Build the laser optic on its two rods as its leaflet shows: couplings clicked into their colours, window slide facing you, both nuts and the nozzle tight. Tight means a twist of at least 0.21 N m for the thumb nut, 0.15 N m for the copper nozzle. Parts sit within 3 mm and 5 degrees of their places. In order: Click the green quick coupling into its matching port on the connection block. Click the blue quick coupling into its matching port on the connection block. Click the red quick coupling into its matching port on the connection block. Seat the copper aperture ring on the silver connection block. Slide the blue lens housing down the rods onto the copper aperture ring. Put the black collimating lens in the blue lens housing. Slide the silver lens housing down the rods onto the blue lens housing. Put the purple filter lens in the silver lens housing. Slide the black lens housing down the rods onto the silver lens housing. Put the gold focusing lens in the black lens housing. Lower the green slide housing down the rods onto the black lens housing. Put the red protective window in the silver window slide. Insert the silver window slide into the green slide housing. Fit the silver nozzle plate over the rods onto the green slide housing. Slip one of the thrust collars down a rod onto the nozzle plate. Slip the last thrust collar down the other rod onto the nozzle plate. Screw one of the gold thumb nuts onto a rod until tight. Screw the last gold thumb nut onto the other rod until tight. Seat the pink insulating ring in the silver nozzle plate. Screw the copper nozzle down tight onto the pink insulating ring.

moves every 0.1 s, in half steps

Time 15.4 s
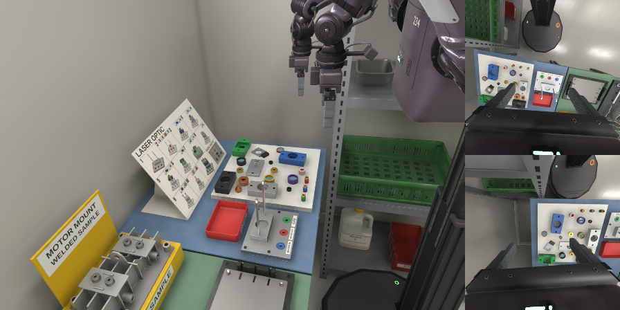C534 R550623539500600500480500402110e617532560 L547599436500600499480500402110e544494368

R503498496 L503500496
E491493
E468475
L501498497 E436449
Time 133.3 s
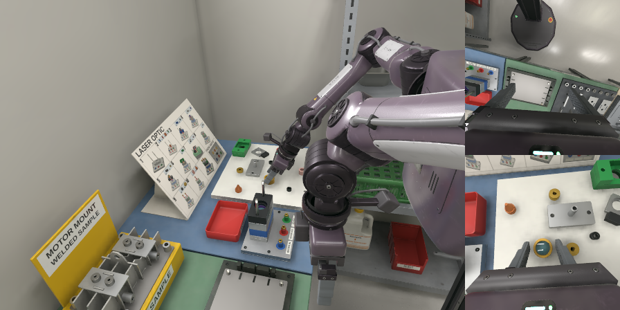C534 R512690492452586515530500595052e599576494 L522622339500600499487499401110e542517274

R501500499
R501498499500500500460
R501498499500500500460
R501498499500500500460
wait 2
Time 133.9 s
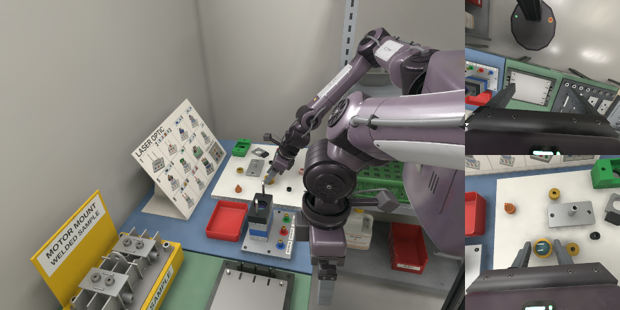C534 R512690492452587515530500595040e598577494 L522622339500600499487499401110e542517274

R503498497500500500460
hold
hold
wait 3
R501480499
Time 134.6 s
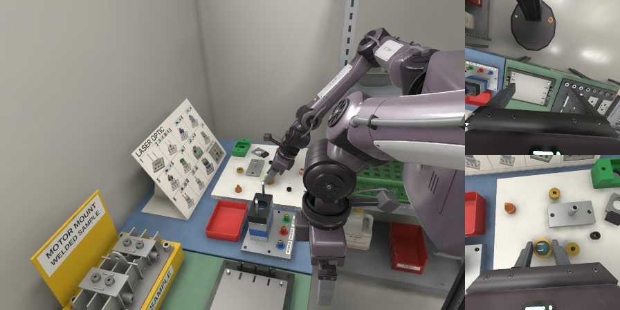C534 R512690492452587515530500595039e598577494 L522622339501600499487499401110e542517274

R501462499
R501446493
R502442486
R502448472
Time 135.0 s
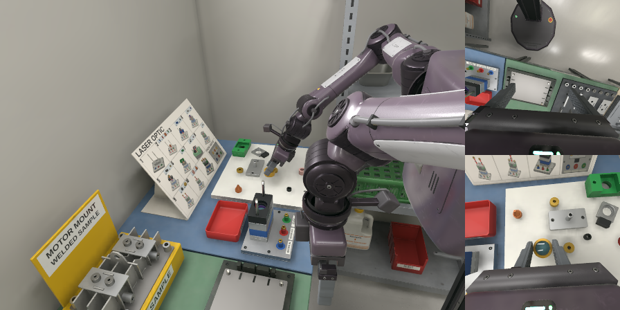C534 R512679490452587515530500595039e605574493 L522622339500600499487499401110e542517274

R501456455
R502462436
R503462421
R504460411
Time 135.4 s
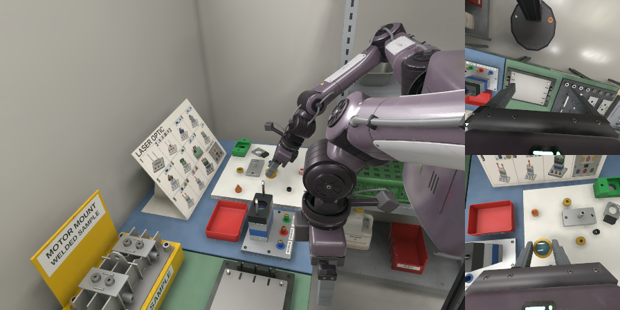C534 R512671476452587515530500595039e607573493 L522622339501600499487499401110e542517274

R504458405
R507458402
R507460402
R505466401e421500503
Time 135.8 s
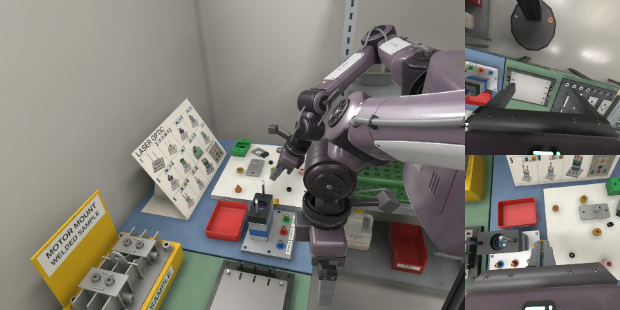C534 R513662455452587515530500595000e600574494 L522622339500600499487499401110e542517274

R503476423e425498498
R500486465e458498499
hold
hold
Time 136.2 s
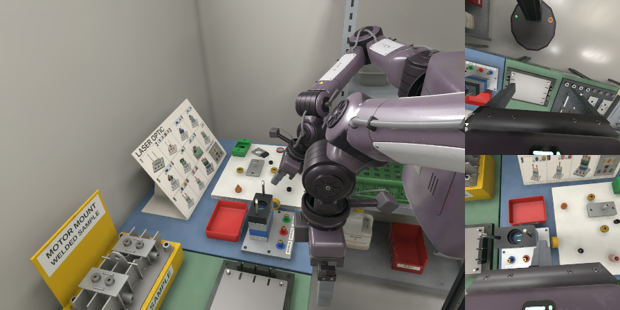C534 R513660447452587515530500595000e591574494 L521622339501600499487500401110e542518274

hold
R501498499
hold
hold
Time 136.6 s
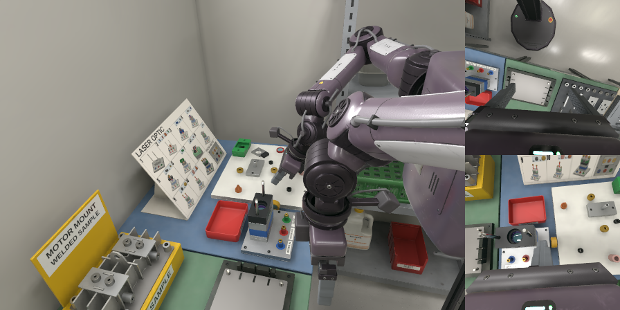C534 R513660448452587515530500595000e591574494 L522622339500600499487500401110e542518274

hold
R507498504498506496540
R512500511497514492540
R515500516494524486540
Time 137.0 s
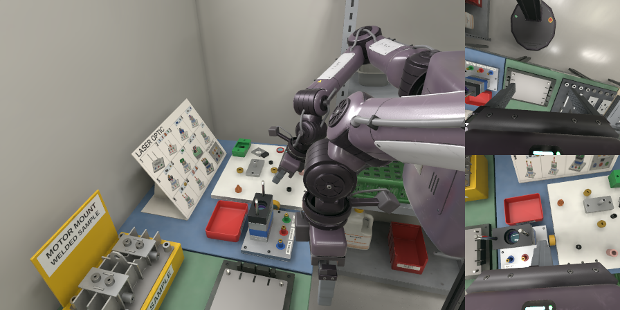C534 R515660449457589516537501593000e590574494 L522622339500600499487499401110e542518274

R518502522491530481540
R522506523489536476540
R522508523488540475540
R519510521484540477500
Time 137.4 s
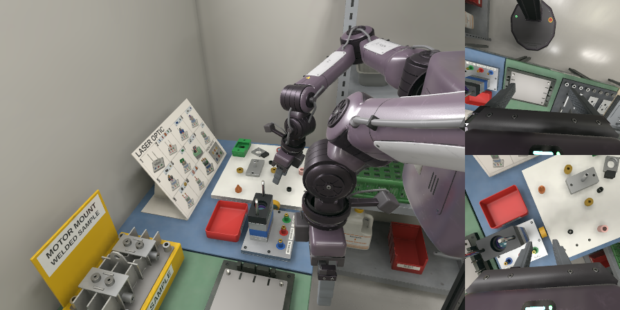C534 R518661454476595517558500581041e584573493 L522622339500600499487500401110e542518274

R515514516481540477500
R513518512479540478500
R509520508478540480500
R503524506477540484500
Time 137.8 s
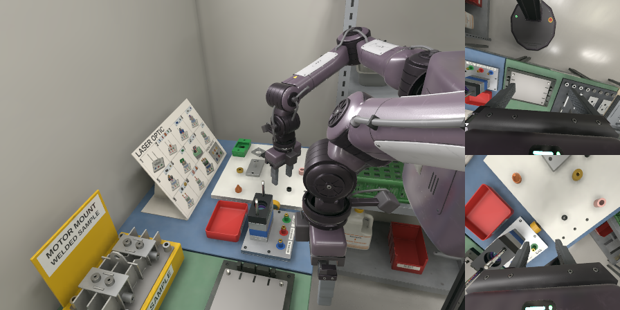C534 R521666458498600504582500557052e581573492 L522622339500600499487499401110e542518274

R499528501475542485500
R499530499474540487500
R496530496474540490500
R493532496473540491500
